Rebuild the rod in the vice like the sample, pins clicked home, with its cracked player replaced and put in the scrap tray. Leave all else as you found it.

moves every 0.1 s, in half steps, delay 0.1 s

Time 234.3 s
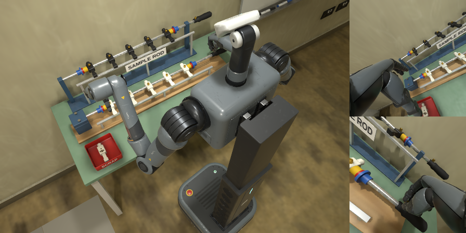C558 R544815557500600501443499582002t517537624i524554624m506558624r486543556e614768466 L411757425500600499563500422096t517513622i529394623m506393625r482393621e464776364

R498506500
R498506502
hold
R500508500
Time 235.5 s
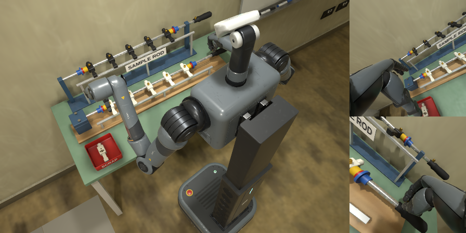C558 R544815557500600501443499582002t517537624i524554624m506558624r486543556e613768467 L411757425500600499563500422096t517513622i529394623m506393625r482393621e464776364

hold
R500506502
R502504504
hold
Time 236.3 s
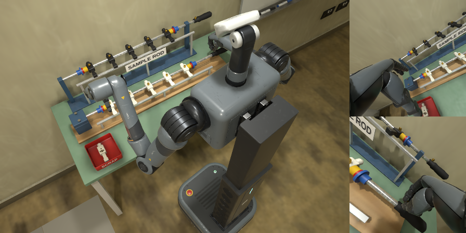C558 R544815558500600501443499582002t517537624i524555624m506558624r486543556e614768467 L411757425500600499563500422096t517513622i529394623m506393625r482393621e464776364

hold
R500504500
R500506502t500508498i500495499m500496499
Ri500495498m500496498
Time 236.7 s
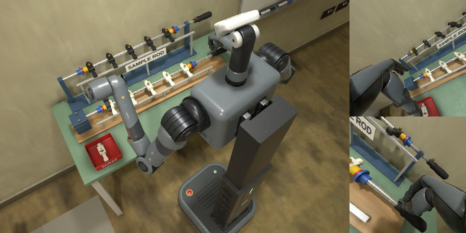C558 R544815558500600501443499582002t517537624i524555624m506558624r486543556e614768467 L411757425500600499563500422096t517513622i529394623m506393625r482393621e464776364

R500508500t500510497m500495498
R502508500t501511496i500494497m500494497
R502504498t501512496
R501504496
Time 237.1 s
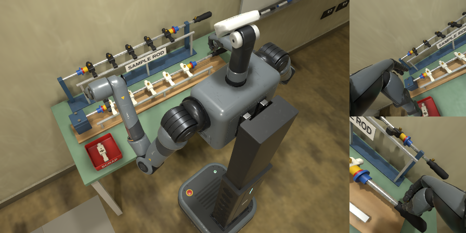C558 R545815558500600501443499582002t516537624i524554624m506558624r486543556e614768467 L411757425500600499563500422096t517513622i529394623m506393625r482393621e464776364

R502504498
R500502498
R499502496
R499504496
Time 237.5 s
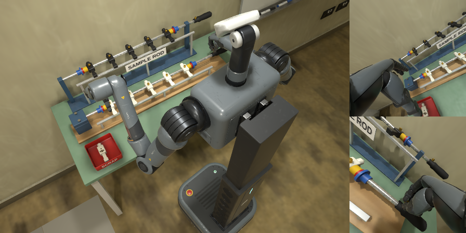C558 R545815557500600501443499582002t516537624i524554624m506558624r486543556e614768466 L411757425500600499563500422096t517513622i529394623m506393625r482393621e464776364

R498506498
R500506502
hold
R502504502
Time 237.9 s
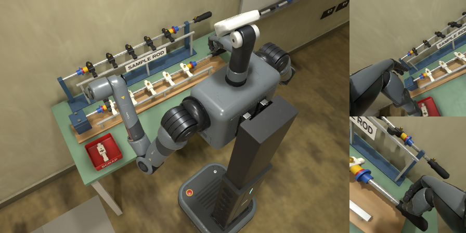C558 R544816557500600501443499582002t516537624i524554623m506558624r486543556e614768466 L411757425500600499563500422096t517513622i529394623m506393625r482393621e464776364

R502508502
hold
R500510500
R500510500
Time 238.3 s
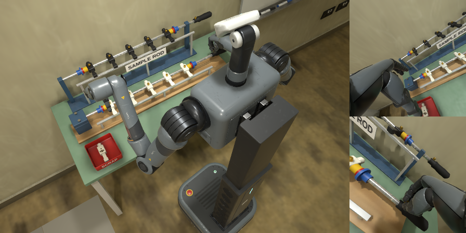C558 R545817557500600501443499582002t516537624i524554623m506558624r486543556e614769466 L411757425500600499563500422096t517513622i529394623m506393625r482393621e464776364

R500508500
R502508502
R502510502
R502512502
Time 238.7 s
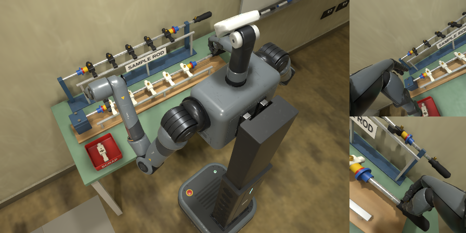C558 R544818557500600501443499582002t516537624i524554623m506558624r486543556e614769466 L411757425500600499563500422096t517513622i529394623m506393625r482393621e464776364

R502512502498500500500
R502512500
R502512502
R502514502
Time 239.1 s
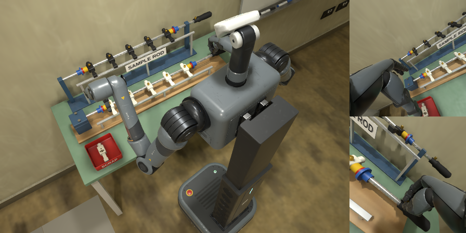C558 R544818557499600501443499582002t516537624i524554623m506558624r486543556e614769466 L411757425500600499563500422096t517513622i529394623m506393625r482393621e464776364

R502514502
R502514500
R502516500t502512496i500495499
hold
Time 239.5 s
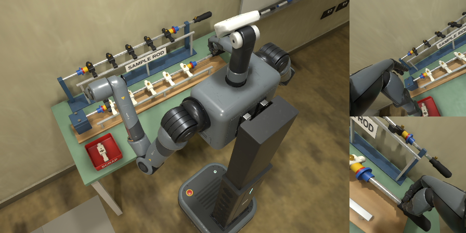C558 R544819557499600501443499582002t516537624i524554623m506558624r486543556e613769466 L411757425500600499563500422096t517513622i529394623m506393625r482393621e464776364

R502512502
R502512502
R502512500
R502512500
